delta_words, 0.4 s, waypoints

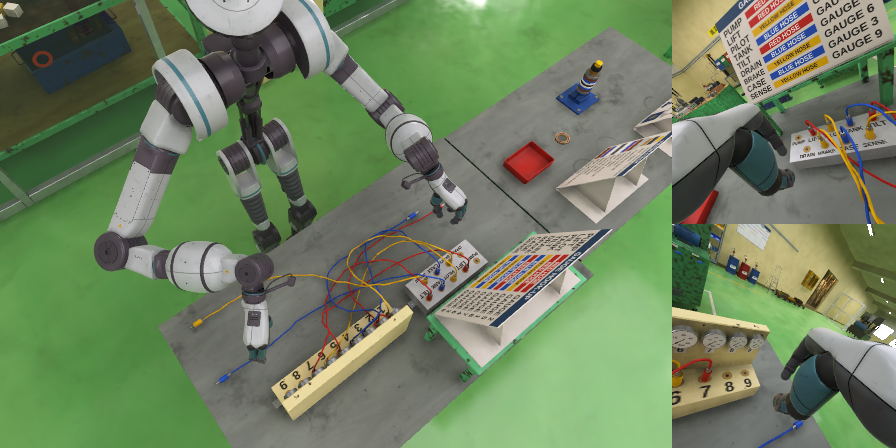R -209 1402 361, 1 97 -24, -10 -24 -97, 14, tips 21 34 153, 23 82 155, 9 54 93. L 356 1401 796, 9 99 -9, -84 12 52, 14, tips 21 -34 153, 23 -82 155, 9 -55 93. Base. Camera 1580, 0 88 48, 100 0 0

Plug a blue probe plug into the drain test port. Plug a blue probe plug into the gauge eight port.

R left 67 down 14 near 17 tipnear 3 ccw 13 tipleft 23 close 1t500499500i499500500m500499499 L left 46 down 13 away 49 tipaway 17 cw 7 tipright 15 open 1t500501500i499500500m500500500 B500500500
